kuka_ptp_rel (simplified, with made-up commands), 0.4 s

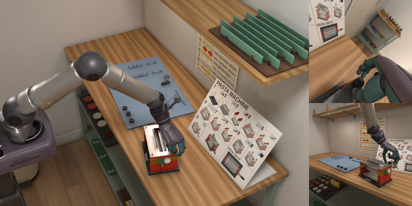R joints 27 56 22 86 104 -50 -63, 600 -217 134, -1 0 -100, 23 -97 0, 33, tips 15 23 124, 24 72 125, 6 71 125, -10 41 65, -22 40 59. Torso joints 842. Base. Camera 64 -1122 1290, 33 68 -65, 89 -45 -1

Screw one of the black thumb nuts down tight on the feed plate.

PTP_REL {A1 8.61, A2 -2.76, A3 -2.58, A4 5.25, A5 -19.47, A6 33.05, A7 -23.13}
GRIP(33.1)
SET_ring({ring_x 0.0, ring_y -1.0, ring_z 0.4})
SET_little({little_x 0.8, little_y -1.1, little_z 0.9})
